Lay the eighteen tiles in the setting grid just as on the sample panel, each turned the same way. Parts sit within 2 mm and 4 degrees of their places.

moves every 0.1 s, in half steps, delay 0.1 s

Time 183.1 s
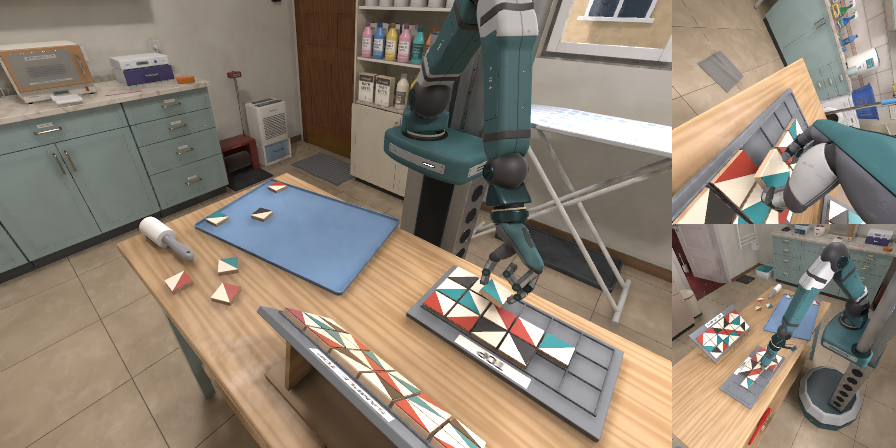C535 R586621365461590482568515428028t515517625i515575625m506545563e577493438

R525510500
R511502501t501513498i502488498
Rt501516497i502485497
Rt501518497i502483497
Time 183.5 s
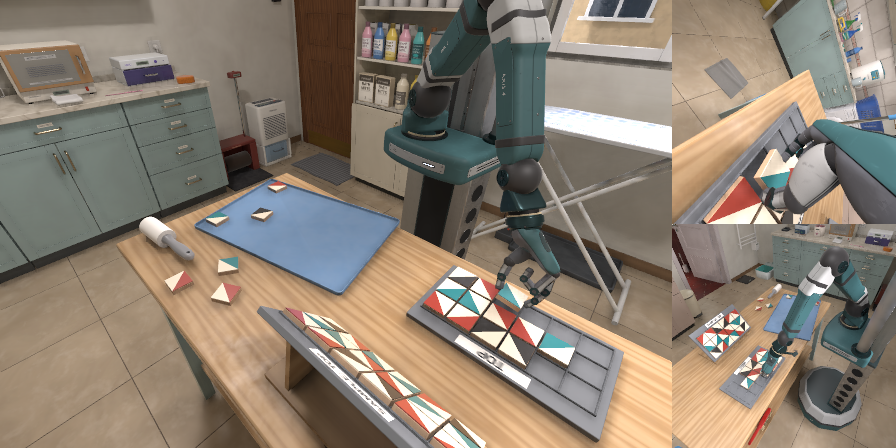C535 R591623365462590481571515431028t515517624i515575625m506545563e578494438

Ri501482497
hold
Rt501517497i501483497
Rt501515498i502485497
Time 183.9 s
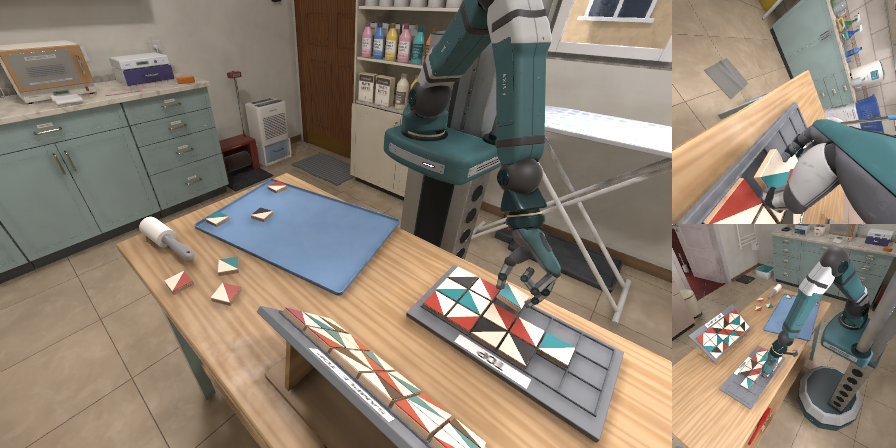C535 R591623365462591481571515431027t515518624i515575626m506545563e578494438

Rt501512498i502488498
Rt500509499i501490499
Rt501508499i501492499
hold
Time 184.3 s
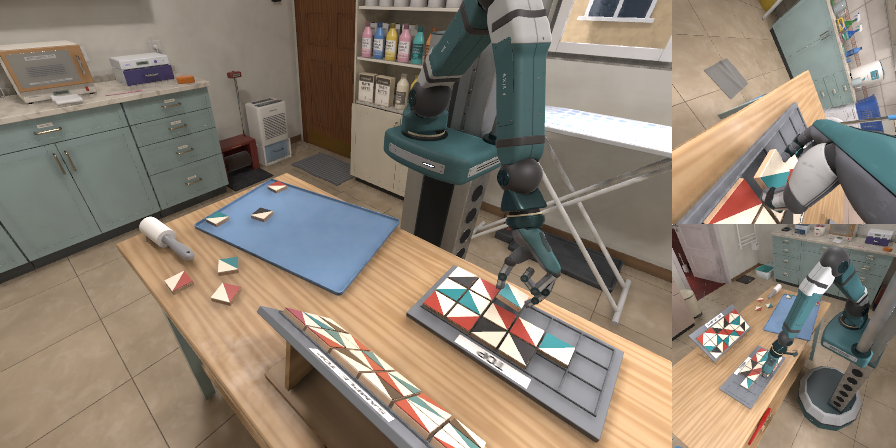C535 R591623365462591481571515431028t515517624i515575626m506545563e578494438

R498498501t501507499i501492499
Rt500507499i500493499m500500501
hold
Rt500508499i501492498
